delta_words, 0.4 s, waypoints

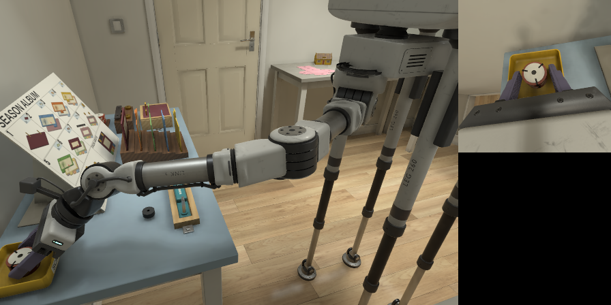R -399 427 344, -74 61 -29, -37 -1 93, 56. Base. Camera 460, 0 49 87, 100 1 0

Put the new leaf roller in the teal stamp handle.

R right 1 up 8 tipaway 0 open 6
